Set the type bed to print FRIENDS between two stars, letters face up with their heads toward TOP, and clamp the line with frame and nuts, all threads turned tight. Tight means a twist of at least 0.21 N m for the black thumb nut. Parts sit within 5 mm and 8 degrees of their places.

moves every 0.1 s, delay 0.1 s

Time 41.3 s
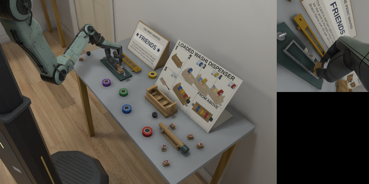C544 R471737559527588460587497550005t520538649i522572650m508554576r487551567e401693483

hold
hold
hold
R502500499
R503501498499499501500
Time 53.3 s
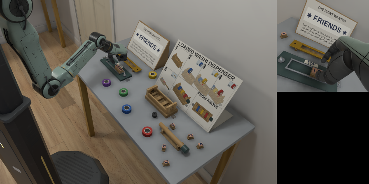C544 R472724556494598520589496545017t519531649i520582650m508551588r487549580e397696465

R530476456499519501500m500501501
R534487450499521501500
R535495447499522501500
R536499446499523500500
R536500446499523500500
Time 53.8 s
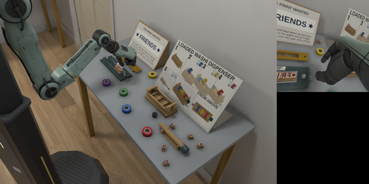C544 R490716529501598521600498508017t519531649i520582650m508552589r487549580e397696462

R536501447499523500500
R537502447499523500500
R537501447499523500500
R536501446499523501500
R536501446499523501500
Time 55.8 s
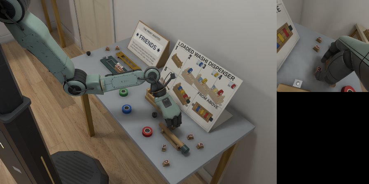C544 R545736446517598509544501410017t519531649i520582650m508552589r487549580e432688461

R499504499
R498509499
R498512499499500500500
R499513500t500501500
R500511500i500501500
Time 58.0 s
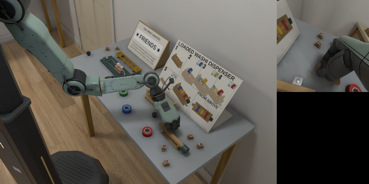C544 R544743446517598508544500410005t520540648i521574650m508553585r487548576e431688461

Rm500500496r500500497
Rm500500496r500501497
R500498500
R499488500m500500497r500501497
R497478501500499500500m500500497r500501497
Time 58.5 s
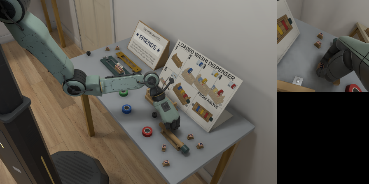C544 R544742446517598508544500410005t520540648i521574650m508553579r487549571e431688461

R488471507500495500500
R477468514500491500500m500501498r500502499
R464474522500487500500
R454482529500484500500
R450490535500481501500
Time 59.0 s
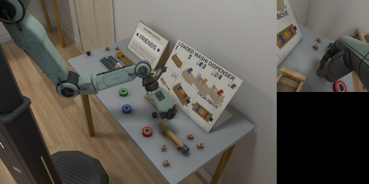C544 R529726456516598511560499420005t520540648i521574650m508554576r487551568e415693461

R451496538500480501500
R453500539501480501500
R454502542501480501500
R456502544501479501500
R458501546501479500500
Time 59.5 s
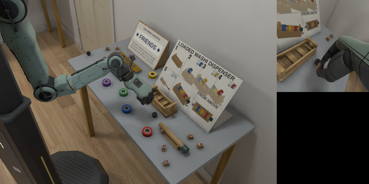C544 R506725476511598515583499445005t520540648i521574650m508554576r487551568e391696458

R461501548501479500500
R463501549501478501500
R465501552501478501500
R467501554501479501500
R470501555501479501500
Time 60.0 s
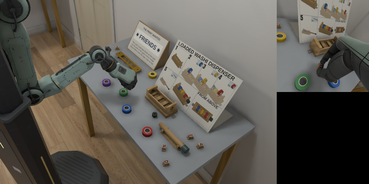C544 R486725503505598517598498482005t520540648i521574650m508554576r487551568e382695452

R473501556501479501500
R476501558501479501500
R478501559501479501500
R480501560501479501500
R482502561502480501500
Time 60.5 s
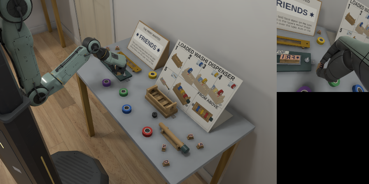C544 R472726535498598517598499520005t520540648i521574650m508554576r487551568e389696456

R486506559502481501500
R489510555501482501500
R492515542501487501500
R495519527501492500500
R497520514501496500500
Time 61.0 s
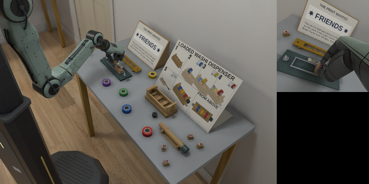C544 R466731562492598516587500549005t520540648i521574650m508554576r487551568e398696467

R499518505
R500511501
R500504500501500500500
hold
hold
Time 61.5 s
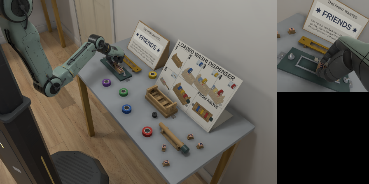C544 R466737565491598517586499551005t520540648i521574650m508554576r487551568e397696467

R502500499
R504501498
R504502498
R502502499
R501503500
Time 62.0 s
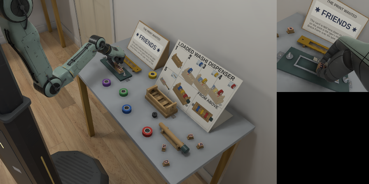C544 R467738564491598517586499551005t520540648i521574650m508554576r487551568e398696467

R500504500
R500505499
R500505499
hold
hold
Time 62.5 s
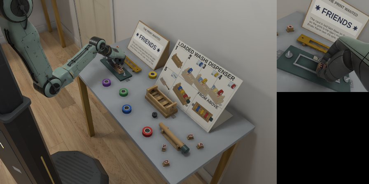C544 R467740564491598517586499551005t520540648i521574650m508554576r487551568e397696466

hold
Rt501505499i501495499
Rt501500500i500499500
Rt500499500i500501500
hold
Rt500499500i500501500
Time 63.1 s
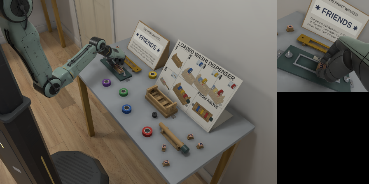C544 R467740564491598517586499551008t520538648i521576650m508554576r487551568e397696466

Ri500501500
Rt500496500i499504500
hold
Rt500496500m500499503r500499503
Rm500498505r500498507
Rt500498500m500499509r500497508
Rm500501506r500499506
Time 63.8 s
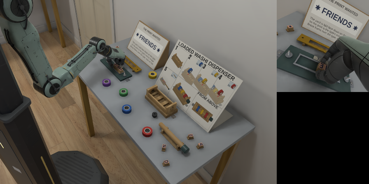C544 R467740564491598517586499551014t520533648i520580650m508552581r487549574e397696466

R500494500m500500504r500499505
R500484499m500500503
R504479492500503500500t500498500i500502500
R509480480500509500500m499500503
R515484465499517500500i500501500m499500503
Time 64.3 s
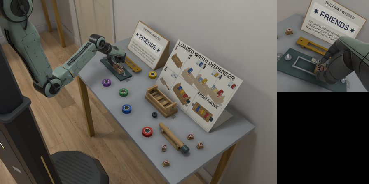C544 R469732559493598517589499545017t519531648i520582650m508552587r487548579e397696465

R521490452498523500500
R525495445498526499500
R527499442497528500500m500500501
R527500442497528500500
R527501442497528500500
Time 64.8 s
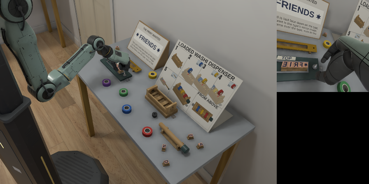C544 R481729533500599517600500503017t519531648i520582650m508552589r487548579e392696459

R527501442496528500500
R527501442496528501500
R527501442497528501500
R527501442497528501500
R527500442496528501500
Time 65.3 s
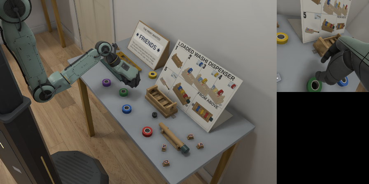C544 R495730500505599512588501453017t519531648i520582650m508552590r487548579e394696460

R527500442496529501500
R528500442497529502500
R528501442497528502500
R528501442497528502500
R528500442498528502500
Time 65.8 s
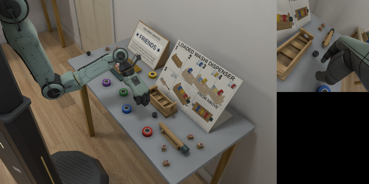C544 R509730468505600505551501414017t519531648i520582650m508552590r487548579e410694464

R529500442498528502500
R529500441498528502500
R527500443498528502500
R526501445499527502500
R525504448499524502500
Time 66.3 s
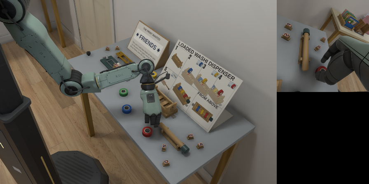C544 R525730433502600502496502400017t519531648i520582650m508552590r487548579e436686460

R522507454499521502500
R517509464499517501500
R511511477499511500500
R505511488499506500500
R502506496
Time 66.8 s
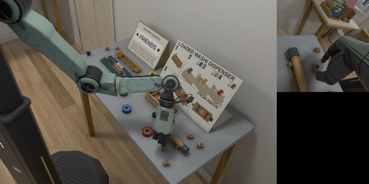C544 R532735416500600501470501405017t519531648i520582650m508552590r487548579e452676453

hold
hold
R500500500
R500501499
R498502499
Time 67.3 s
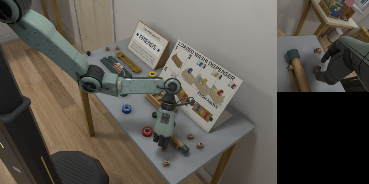C544 R533737416500600500469500405017t519531648i520582650m508552590r487548579e452676453

R497504499
R496508499
R497510499
R498511499
R499510500t500502500i500498500
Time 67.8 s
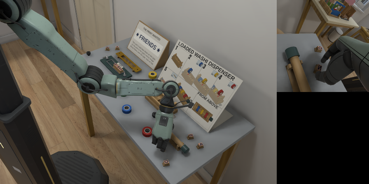C544 R531741415500600500469500405017t519531648i520582650m508552590r487548579e451677453

R500507500i500496499m500500499
R501504500t500499500i500499500m500501500
R500502500t500499500i500499500
Rt500504499i500496499m500500499r500500499
Rt501509498i501491498m500500496r500500497
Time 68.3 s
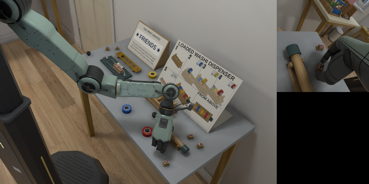C544 R531743415500600500469500405015t519532648i521579650m508553589r487548579e451676453

Rt500501500i500499500m500500501r500500501
Rt500501501i500499501m500500502
Rt500497501i500503501r500500502
Rt500504499i500496499m500500499r500501499
Rt500499500i499500500m500500499r500500499
Rt500503501i500497501m500500501r500500501
Ri500498501m500500501r500500501
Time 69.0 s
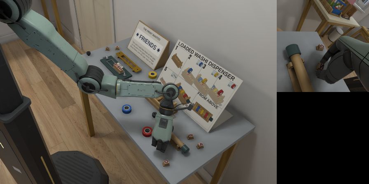C544 R531743415500600500469500405009t520536648i521575650m508552588r487548579e451677453

Rt500504500i501495500
Rt500501499i501497499
Rt500505498i501494498m500500499r500500499
Rt500509497i501491497m500500496r500500496
Rt501512497i501490497
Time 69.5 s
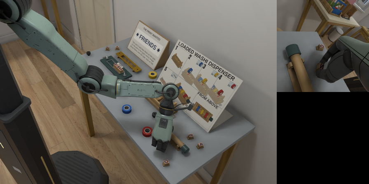C544 R531743415500600500469500405006t520537648i521572650m508552589r487549579e451677453

Rm500500496r500500496
Rt501510498m500500496r500500497
Rm500500496r500500497
Rm500500496r500500497
Rm500500496r500501497
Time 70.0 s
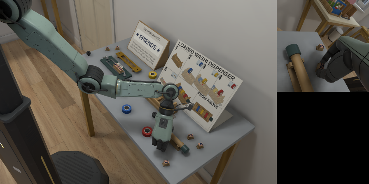C544 R531743415500600500469500405005t519538648i521572650m508553582r487549573e451677453

R500496501
R499484501m500500497r500501497
R497474505500498500500
R493469515500493500500t502510497m500501497r500501497
R488469526500488500500
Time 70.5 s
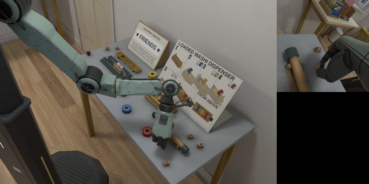C544 R530735417501600500471501404005t519538648i521572650m508553577r487550569e448679455

R482477538500483501500
R478485547500479501500
R476492553499476500500
R474497556500474500500
R473500558500474501500
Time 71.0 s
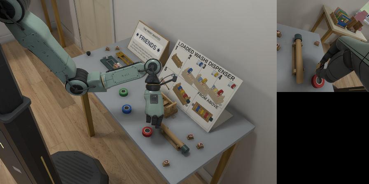C544 R520725441501600500509499400006t520538648i521572650m508554576r487551567e427690463

R473501558500474501500
R473501558500473501500
R473501559501473500500
R473501559501473500500
R473501558501473501500
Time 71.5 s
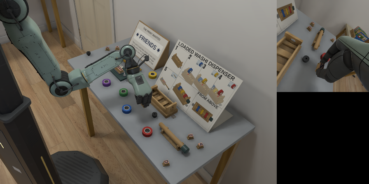C544 R506725473501600499556499417006t520538648i521572650m508554576r487551567e407695466

R473501558501473501500
R474501558501473501500
R473501559501474501500
R473501559501474500500
R473501559501473500500
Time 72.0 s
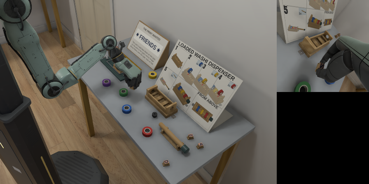C544 R490725508501600498591498458006t520538648i521572650m508554576r487551567e399696465

R473501558502473501500
R473501559502473501500
R473500559501473501500
R473500559501473501500
R473501559502473501500
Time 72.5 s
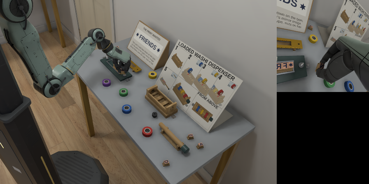C544 R478725537501600498600499503006t520538648i521572650m508554576r487551567e398695468

R474504558502473500500
R474508555501474500500
R478513546501479501500
R484519534502485501500
R491522520502491501500
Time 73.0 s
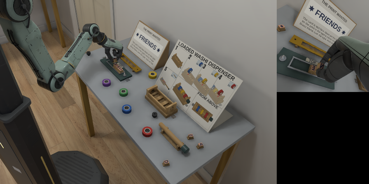C544 R465730566501600499589499546006t520538648i521572650m508554576r487551567e400694475

R497521507
R499514501501499500500
hold
hold
hold
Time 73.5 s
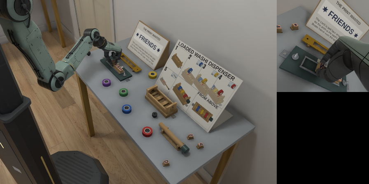C544 R464737569501600500586499550006t520538648i521572650m508554576r487551567e400694475

R502501499501498500500
R504502497501497500500
R503502497
R501502498
R500503499
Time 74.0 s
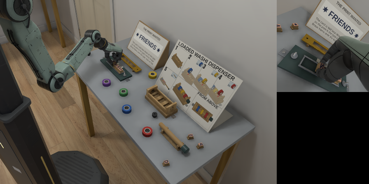C544 R465738568501600501585499553006t520538648i521572650m508554576r487551567e400695473

R500504500
R501505500
R501504499
R500502499
hold
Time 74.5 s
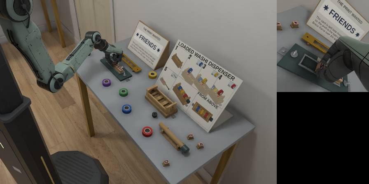C544 R465740568501600501585499553006t520538648i521572650m508554576r487551567e399695473

hold
Rt500505499i501495499
Rt500501500i500499500
Rt500499500i500501500
hold
Rt500499500i500501500
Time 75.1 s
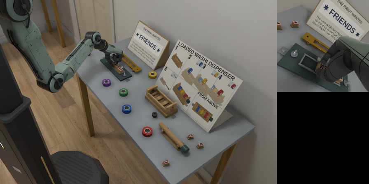C544 R465740568501600501585499553008t520537649i521574650m508554576r487551567e399695473

Rt500499500
Rt500495500i499505500m500500501r500500501
Rt500495500i499506500m500500502r500498506
Rm500499508r500499506
Rt500499500m500499506r500499507
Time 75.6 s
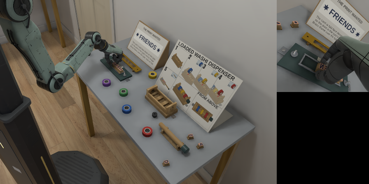C544 R465740568501600501585499553016t520532649i520580651m508553581r487549573e399695473

Rm500499509r500499506
Rm500500506r500499505
R500495500m500500506r500500503
R500485499r500500502
R504478491500503499500t500501500i500499499
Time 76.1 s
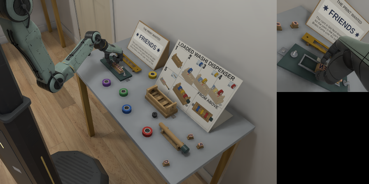C544 R465737567501600501585499552016t520532649i520581651m508552589r487548579e400695473

R510478478500507500500
R516484462499512500500i500499500
R522490448499517500500
R525495441500520500500
R526498439500521500500
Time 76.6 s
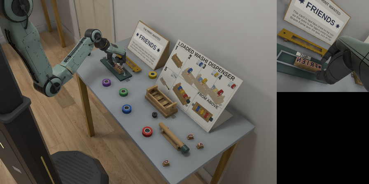C544 R474729545501600502596498529014t520533648i520580650m508552590r487548580e396696465

R526500439499521500500
R526501439499520500500
R526500439498520500500
R526500439498521500500
R526500438499521499500
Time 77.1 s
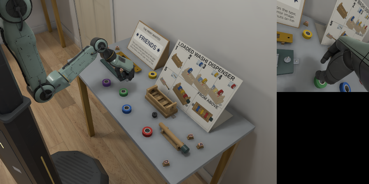C544 R488729511500600501600500491014t520533648i520580650m508552590r487548580e391696458

R526501438499521499500
R526500438498521500500
R527500439498521500500
R527500439499521499500
R526500438499521499500
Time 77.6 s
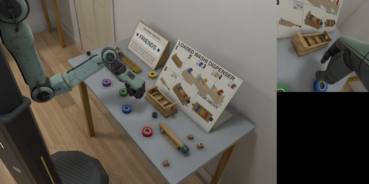C544 R501729477501600501589500454014t520533648i520580650m508552590r487548580e394696459

R526500438498521500500
R526500438498520500500
R527500438499521500500
R527500439499521500500
R526499438498521499500
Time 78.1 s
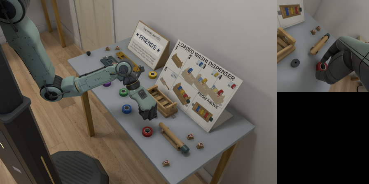C544 R515729443500600501564501423014t520533648i520580650m508552590r487548580e409695459

R526499438498521499500
R526500438499520500500
R527501438499520500500
R526503441499520500500
R524506445498519500500
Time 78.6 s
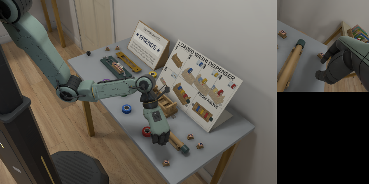C544 R528730409500600501531501405014t520533648i520580650m508552590r487548580e431688451

R518510456498514499500
R511513473499509499500
R506511487499505499500
R502505495
hold
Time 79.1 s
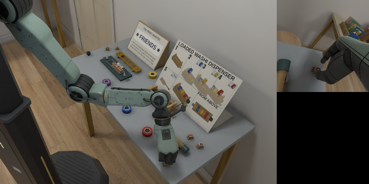C544 R534735396500600500515500401014t520533648i520580650m508552590r487548580e441682446

hold
hold
R499503500
R497505499
R496508498
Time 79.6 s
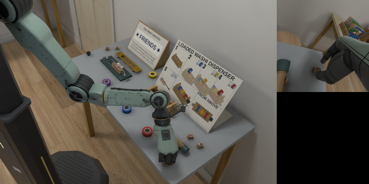C544 R533736395500600500515500401014t520533648i520580650m508552590r487548580e440683446

R497511499
R498513500
R500513500t500501500i500498500
R500510500i500497500
R500505500t500506499i501493498m500500498r500500498
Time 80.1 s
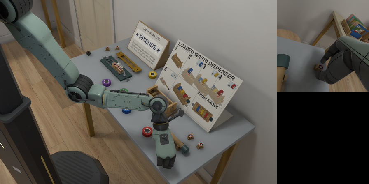C544 R532742395500600500515500401013t520533648i520578650m508552590r487548580e440683446

R499502500t499500500i500499500m499500500r500501500
Rt499500500i500502500r500500501
R500500500t500499501i500501501m500500501r500500501
Rt500504500i500496500
hold
Rt500505500i500495500
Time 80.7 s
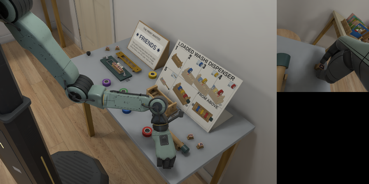C544 R532743395501600500515500401006t519537648i521573650m508552589r487548580e439683446

Rt500504500i501495500
Rt500504500i501495500
Rt500502499i500497499
R500500500500500501500t501506498i501494498m500500497r500500497
Rt501510497i501491497m500499496r500500496
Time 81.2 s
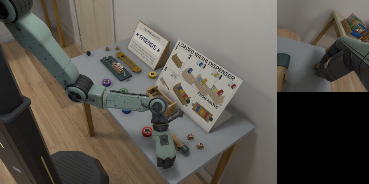C544 R532743395500600500515500401003t519539649i521571650m508552589r487548579e440683446

hold
Rt501510497i502490497m500500496r500500496
Rm500500496
Rm500500496r500500497
Rm500500496r500501497
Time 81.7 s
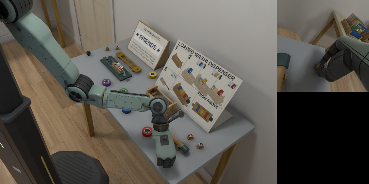C544 R532743395500600500515500401002t520540648i522570650m508552583r487549574e440683446

hold
R500498500m500500496r500501497
R499488501
R498477503500498500500m500501497r500501497
R494471512500492500500
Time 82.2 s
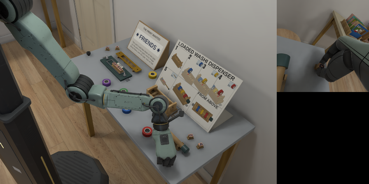C544 R532739395500600500516500401002t520540648i522570650m508552577r487550569e439683446

R488469522500486500500
R483475533499479500500m500501499r500501499
R480483542500473500500
R478491548500469500500
R477496554500465500500
